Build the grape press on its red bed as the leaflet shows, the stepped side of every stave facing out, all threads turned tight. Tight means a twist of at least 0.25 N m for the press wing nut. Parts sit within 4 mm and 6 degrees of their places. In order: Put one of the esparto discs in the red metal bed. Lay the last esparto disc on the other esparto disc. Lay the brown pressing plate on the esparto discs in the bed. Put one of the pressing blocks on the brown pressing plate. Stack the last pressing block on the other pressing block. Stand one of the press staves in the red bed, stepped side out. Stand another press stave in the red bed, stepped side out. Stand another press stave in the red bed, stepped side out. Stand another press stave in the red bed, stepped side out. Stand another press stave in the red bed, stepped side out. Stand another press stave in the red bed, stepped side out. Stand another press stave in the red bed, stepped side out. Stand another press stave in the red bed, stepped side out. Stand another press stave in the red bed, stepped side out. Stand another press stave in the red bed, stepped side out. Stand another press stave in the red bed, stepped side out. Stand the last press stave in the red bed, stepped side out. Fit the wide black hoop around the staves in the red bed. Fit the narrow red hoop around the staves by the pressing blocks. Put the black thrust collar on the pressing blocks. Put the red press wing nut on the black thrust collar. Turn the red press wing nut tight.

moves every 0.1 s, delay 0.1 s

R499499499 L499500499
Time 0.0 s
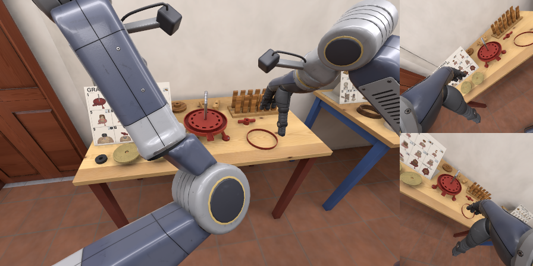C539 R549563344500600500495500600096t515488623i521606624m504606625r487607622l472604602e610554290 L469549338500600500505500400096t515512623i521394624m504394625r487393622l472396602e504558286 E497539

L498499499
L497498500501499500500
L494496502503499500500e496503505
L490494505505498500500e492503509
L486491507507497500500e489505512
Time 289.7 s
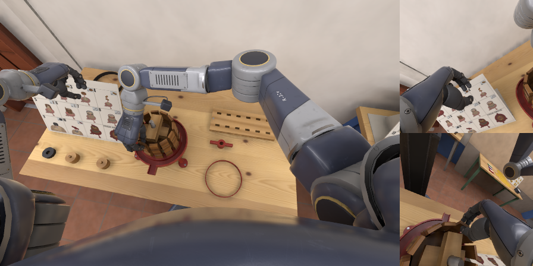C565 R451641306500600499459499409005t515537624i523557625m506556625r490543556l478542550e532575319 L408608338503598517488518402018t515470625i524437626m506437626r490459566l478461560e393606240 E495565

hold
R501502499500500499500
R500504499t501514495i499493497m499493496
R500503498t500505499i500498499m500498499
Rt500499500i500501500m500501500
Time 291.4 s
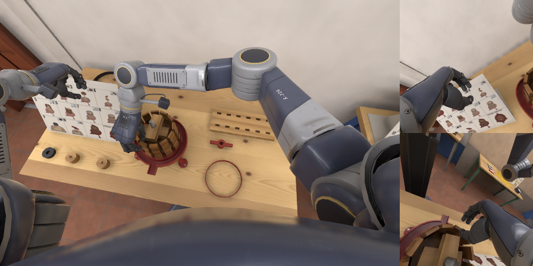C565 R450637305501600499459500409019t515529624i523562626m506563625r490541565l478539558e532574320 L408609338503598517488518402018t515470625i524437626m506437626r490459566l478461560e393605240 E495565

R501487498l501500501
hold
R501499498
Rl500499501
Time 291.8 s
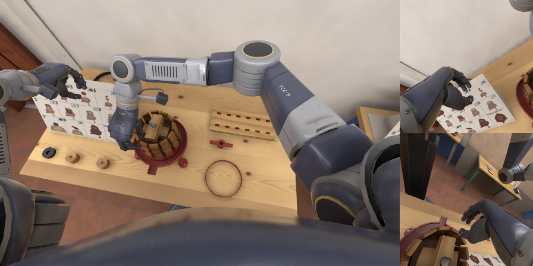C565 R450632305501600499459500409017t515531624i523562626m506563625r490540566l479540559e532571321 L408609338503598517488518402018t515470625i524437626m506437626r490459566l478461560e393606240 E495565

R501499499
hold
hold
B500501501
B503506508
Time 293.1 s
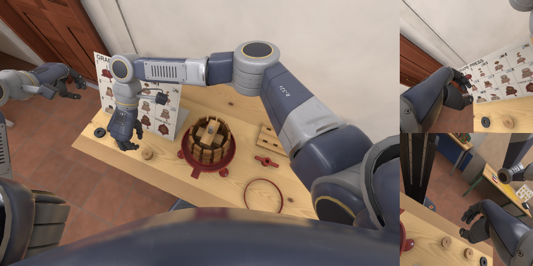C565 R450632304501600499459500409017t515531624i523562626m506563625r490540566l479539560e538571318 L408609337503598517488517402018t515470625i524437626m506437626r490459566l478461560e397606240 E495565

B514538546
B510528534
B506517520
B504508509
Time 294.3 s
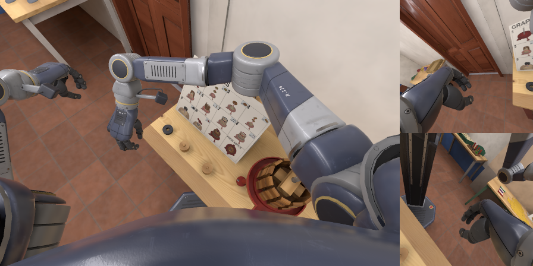C566 R450633305501600499459499409017t515531624i523563626m506563625r490540566l479539560e537571316 L408609338503599517488517402018t515470625i524437626m506437626r490459566l478461560e397605239 E495565

B533530550
B525522538
B515513523
hold
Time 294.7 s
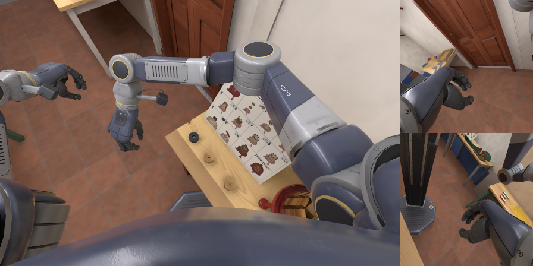C565 R451632304502600499459500409017t515531624i523563626m506563625r490540566l479539560e536571319 L409609337503598517488518402018t515470625i524437626m506437626r490459566l478461560e396606238 E495565

hold
hold
hold
hold
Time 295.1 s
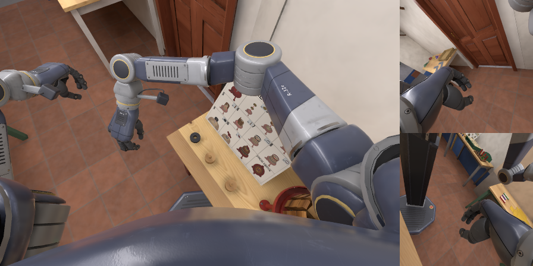C565 R450632305501600499459500409017t515531624i523563626m506563625r490540566l479539560e532571322 L408608338502598518488518402018t515470625i524437626m506437626r490459566l478461560e392606240 E495565

hold
hold
hold
hold
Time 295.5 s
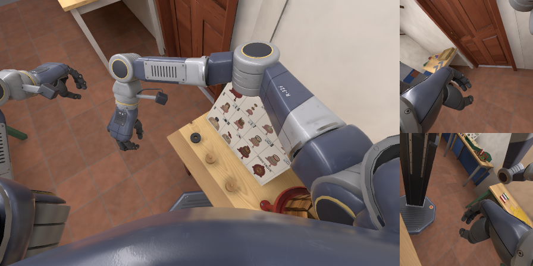C565 R450632305501600499459500409017t515531624i523563626m506563625r490540566l479539560e532571320 L408609338503598517488517402018t515470625i524437626m506437626r490459566l478461560e394606239 E495565

hold
E496500
E476500
E447500
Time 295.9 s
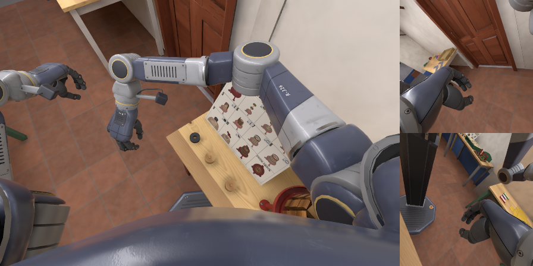C565 R449632304501600499460500409017t515531624i523563626m506563625r490540566l479539560e531571321 L407609337502598517489518402018t515470625i524437626m506437626r490459566l478461560e393606239 E494565

E421500
E413500
E428500
hold
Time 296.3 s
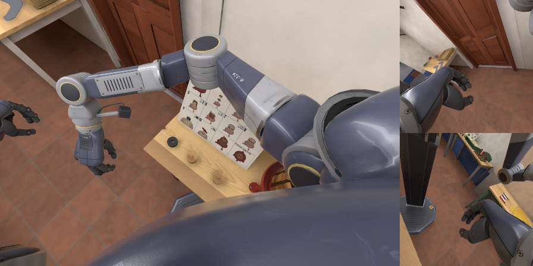C565 R430632285501600500490500400017t515531624i523563626m506563625r490540566l479539560e503571326 L380609302497598517520518404018t515470625i524437626m506437626r490459566l478461560e398606205 E476565

hold
hold
hold
hold
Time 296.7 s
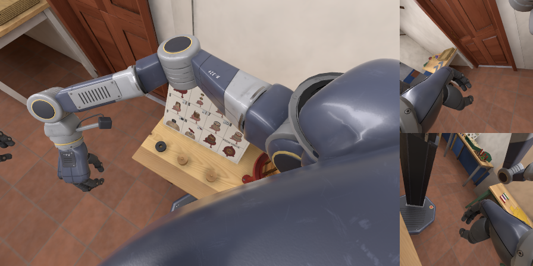C565 R425632277501600500501500400017t515531624i523563626m506563625r490540566l479539560e493571326 L373609289495598517530518406018t515470625i524437626m506437626r490459566l478461560e401606194 E470565

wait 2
R504484501500501500500t500498500i500502500m500502500
R508471505499504500500t500497500i500504500m500503500
R520475518497512500500t500497500e528493524
R533486530496520499500e549499533
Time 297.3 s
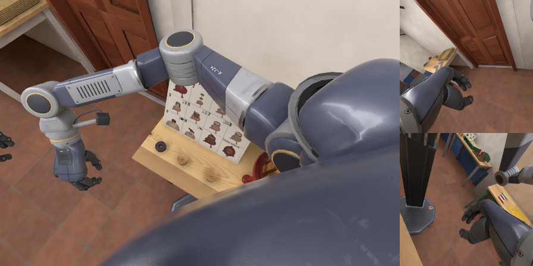C565 R427626278501600499498499400021t515529624i523564625m506565625r490540566l479539560e495569328 L373609289495598517530518406018t515470625i524437626m506437626r490459566l478461560e401606194 E470565

R540494536495523498500m500501500e561503532
R541498536495524498500e565506525
R541500535495525498500e567506518
R540500535495524498500e569505511
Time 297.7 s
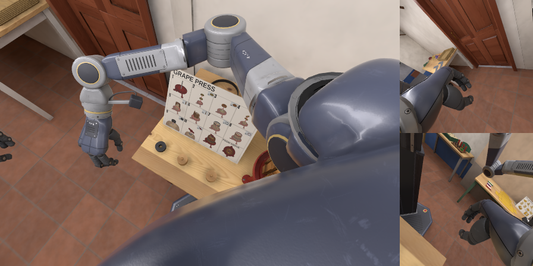C565 R442622292502600492465493407024t515527624i523566626m506566625r490540566l479539560e521569341 L373609289495598517530518406018t515470625i524437626m506437626r490459566l478461560e401606194 E470565

R540500535495524498500e568506503
R540500536495524499500e567506496
R540500537495524499500e565504490
R541500536495524498500e560502485
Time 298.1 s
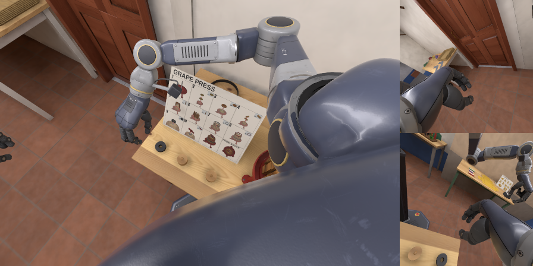C565 R459622308499599484433487427024t515527624i523566626m506567625r490540566l479539560e552572343 L373609289495598517530518406018t515470625i524437626m506437626r490459566l478461560e401606194 E470565

R541500536495524498500e556501480
R540500536495525498500e553500476
R540500535495525499500e547500473
R540500535495524499500e544501470
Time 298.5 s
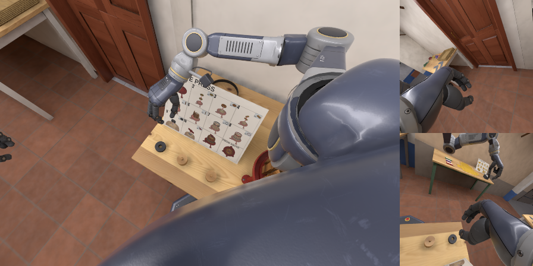C565 R477622324493597477411484458024t515527624i523566626m506567625r490540566l479539560e577572334 L373609289495598517530518406018t515470625i524437626m506437626r490459566l478461560e401606194 E470565

R541500535496524501500e540503466
R541500535497524503500e536505463
R541500534498524504500e531507462
R541500534498524504500e526507463
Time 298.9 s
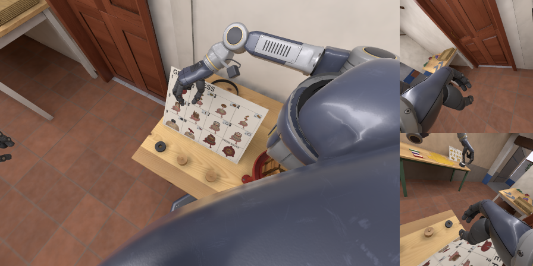C565 R494622339482595475402480495024t515527624i523566626m506567625r490540566l479539560e596574318 L373609289495598517530518406018t515470625i524437626m506437626r490459566l478461560e401606194 E470565

R541500534498524505500e520506466
R540500535498524505500
R540501534497524504500
R540503533497524504500e509506475
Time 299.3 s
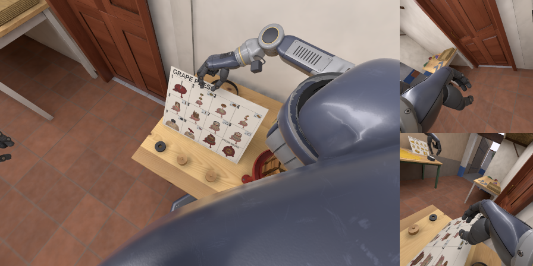C565 R512622355467592482409473532024t515527624i523566626m506567625r490540566l479539560e605577302 L373608289495598517530518406018t515470625i524437626m506437626r490459566l478461560e400606194 E470565

R539508533498524504500e506507478
R538514532498524504500e502510482
R536521529498522504500e499514486
R533528527498520503500
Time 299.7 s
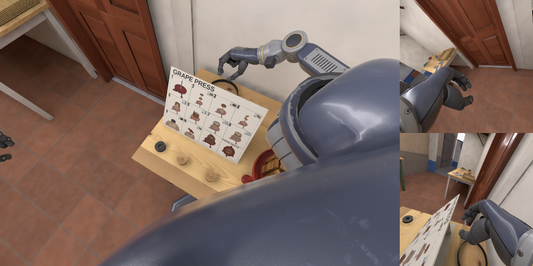C565 R529626370455589492429470564024t515527624i523566626m506567625r490540566l479539560e607581292 L373609289495598517530518406018t515470625i524437626m506437626r490459566l478461560e400606194 E470565

R527536523499517502500
R522542518499514502500
R516546513499511502500e484527498
R511549509500507501500e482525501
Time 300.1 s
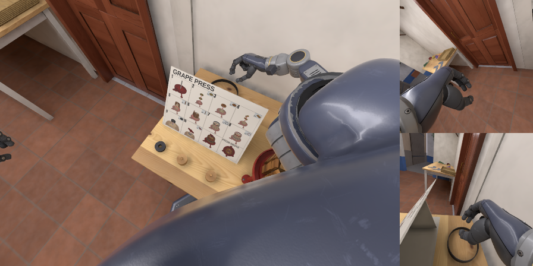C565 R541641381450587502450469581024t515527624i523566626m506567625r490540566l479539560e603592288 L373608289495598517530518406018t515470625i524437626m506437626r490459566l478461560e400605194 E470565

R507551506500504500500e479526503
R505551503500503500500e476526505
R502551501e475524507
R500549499e474521510
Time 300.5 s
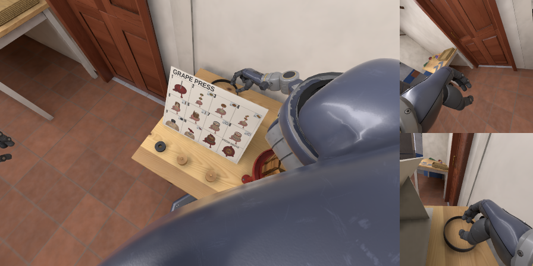C565 R545664385449586506457469585024t515527624i523566626m506567625r490540566l479539560e594603289 L373609289495598517530518406018t515470625i524437626m506437626r490459566l478461560e400606194 E470565

R500541498e477516511
R500531498e483510510
R500517499
hold
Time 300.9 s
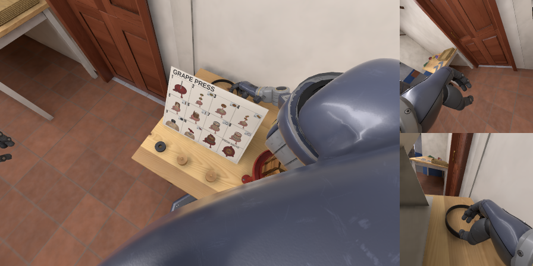C565 R545683384449586506457469585024t515527624i523566626m506567625r490540566l479539560e584611294 L373609289495598517530518406018t515470625i524437626m506437626r490459566l478461560e400606194 E470565

hold
hold
hold
hold
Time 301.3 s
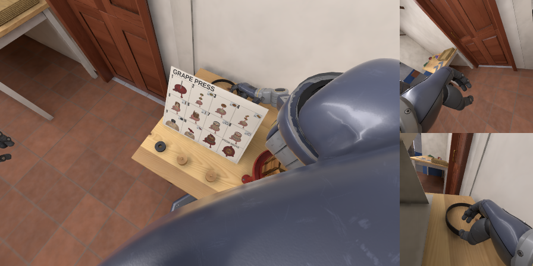C565 R545684385450586506457469585024t515527624i523566626m506567625r490540566l479539560e584611295 L373608289495598517530518406018t515470625i524437626m506437626r490459566l478461560e400606194 E470565

hold
R499499499
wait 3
R500509500
R501519500t500504500i500495500m500495500
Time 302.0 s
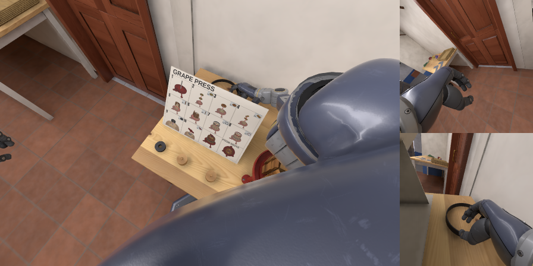C565 R545684385450586506457469585024t515527624i523566626m506567625r490540566l479539560e584611294 L373608289495598517530518406018t515470625i524437626m506437626r490459566l478461560e400606194 E470565

R501523499t500505500
R501520499i500494500m500495500
R500512498t500504500i500496500m500496500
Rt500503499i500498499m500498499
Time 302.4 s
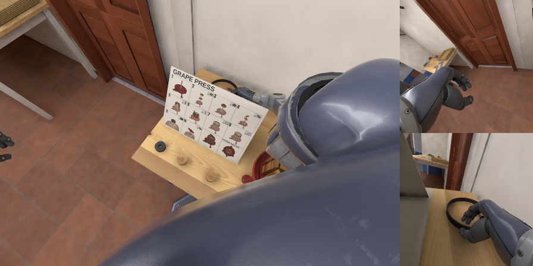C565 R545693385449586506457469585015t515532624i523561626m506562626r490540566l479539560e577613300 L373608289495598517530518406018t515470625i524437626m506437626r490459566l478461560e400606194 E470565

Rt500510497i499494498m500494497r500500498l500501498
Rt501517494i499491497m500491496r500500497l501500497
R500500500t503524489i498487495m499488494r500500497l501501497
Rt504526487i498486494m499488494r500500497l501501497
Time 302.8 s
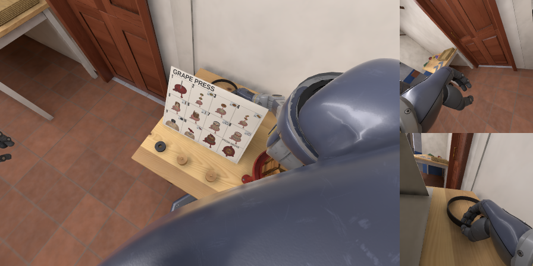C565 R545694385450586506457469585000t516541622i523556624m506555623r490540564l479539558e576613301 L373608289495598517530518406018t515470625i524437626m506437626r490459566l478461560e400606194 E470565

Rr500500497
Ri497485493m500488494r500500497l500500498
Rt503525487i497484493m499487494r500500497l500500498
Ri497483493l500500498
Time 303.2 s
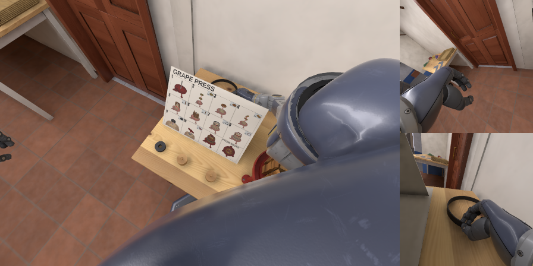C565 R545694385450586506457469585000t516543621i523555624m507554623r490540561l479540555e576613301 L373608289495598517530518406018t515470625i524437626m506437626r490459566l478461560e400606194 E470565

Rr500501497l500501498
hold
Rt502527486m504487493l500501498
hold
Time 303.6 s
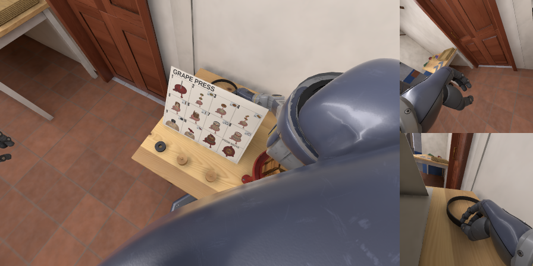C565 R545694385450586506457469585000t517542622i525554625m501553623r490541557l478541552e576613301 L373608289495598517530518406018t515470625i524437626m506437626r490459566l478461560e400606194 E470565

Rm504487492r500501499l500501499
R501500498
hold
Rt501527486i494483492r499501499
hold
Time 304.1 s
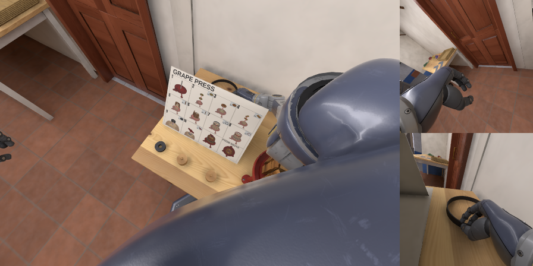C565 R545694384450586506457469585000t517542622i525554625m502553624r490542556l478542551e576613301 L373608289495598517530518406018t515470625i524437626m506437626r490459566l478461560e400606194 E470565

hold
R501484500t502526487i500484493m502485491r500501500
R501467500e523494480
R501455500t501525487i501483492m501486492e529488478
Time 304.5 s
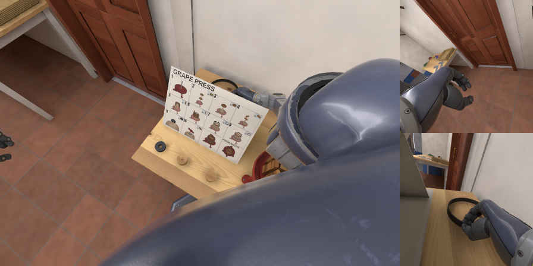C565 R545689384450586506457469585000t516543622i520555625m506553624r490543556l478542551e578613298 L373609289495598517530517406018t515470625i524437626m506437626r490459566l478461560e400606194 E470565

R500449498m498489493e529485481
R500445498i497480491m498488493e528481485
R499445499t498524487m499486492e527478490
R499446499e525476494
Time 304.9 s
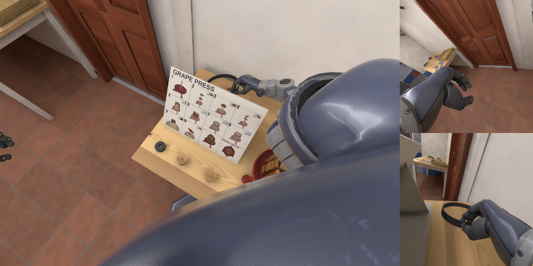C565 R545668384450587506457470585000t516544622i523556625m504555625r490543556l478542551e591606290 L373609289495598517530518406018t515470625i524437626m506437626r490459566l478461560e400606194 E470565

R499446498t500523488m500484490e523474496
R498446495500497501500m496487492e521472497
R496447492500495501500m497486491e518472499
R493448487501492501500e516473498
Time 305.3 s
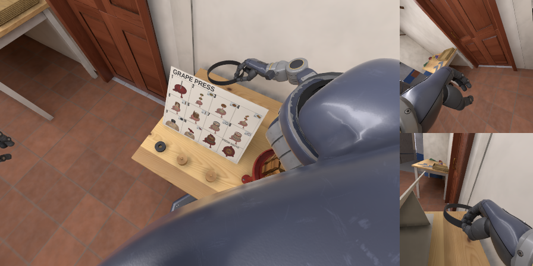C565 R544644383450587504455470584000t516544621i522556626m508555625r490543556l478542551e602594287 L373608289495598517530518406018t515470625i524437626m506437626r490459566l478461560e400606194 E470565

R490450482501490501500
R487454477500487501500
R484458473500483501500e508481502
R481462469501480501500e505483506
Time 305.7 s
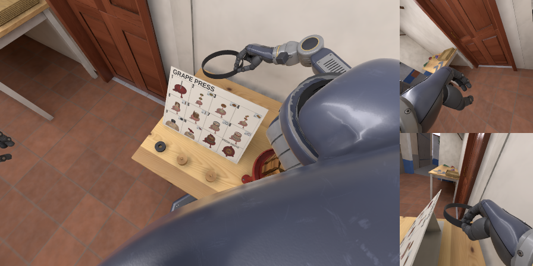C565 R539623375450586496441470575000t516544621i522556626m509555625r490543556l478542551e608583287 L373609289495598517530518406018t515470625i524437626m506437626r490459566l478461560e400606194 E470565

R479467466501479501500e503487506
R480474466500480501500e501491507
R483481470500482500500e500494507
R490489482500489501500t500522489m496485491e499497506
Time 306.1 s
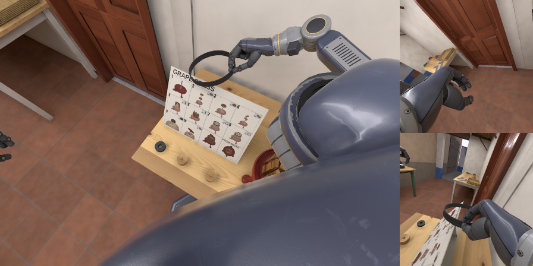C565 R531610360454587481421470554000t516544621i522556626m509555625r490543556l478542551e610576288 L373608289495598517530518406018t515470625i524437626m506437626r490459566l478461560e400606194 E470565

R497496494500496501500
hold
hold
B500500499
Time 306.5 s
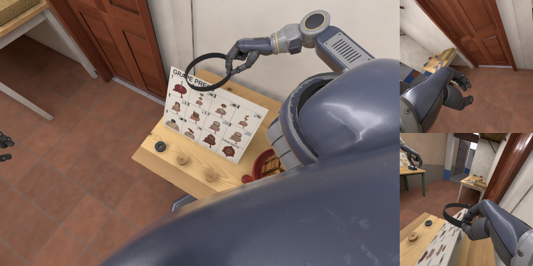C565 R529609357455587478418470549000t516544622i522556625m509554625r490543556l478542551e610575290 L373609289495598517530518406018t515470625i524437626m506437626r490459566l478461560e400606194 E470565

Ri498482491m496484490 B495496491
B487490477
B477483461
R508499497i494484492m500482488 B470478448
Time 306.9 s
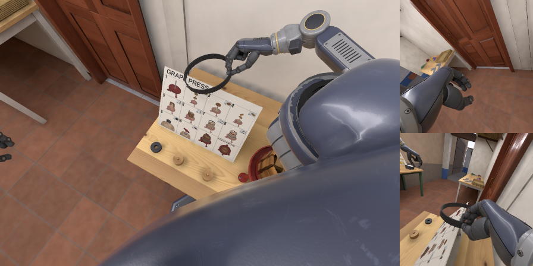C565 R530609357456587478418470549000t515543622i527554625m504555625r490543556l478542551e610575291 L374609289496598517530517406018t515470625i524437626m506437626r490459566l478461560e402606192 E470565

B464475439
Rt506523489i496492497m500478486 B461473434
R499500499500500501500i497490496m499479487 B461473434
B465475438
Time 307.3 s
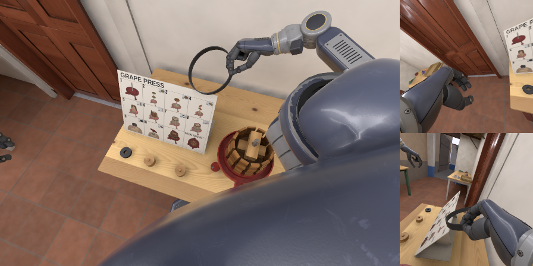C565 R529609357454586478418469549000t513545621i523549623m506555625r490543556l478542551e605575293 L373608289495598517530518406018t515470625i524437626m506437626r490459566l478461560e398606192 E470565

Ri496488494 B470479447
Rt505527485m499484490 B477483459
R496498499 B485489474
R497498499 B494495488
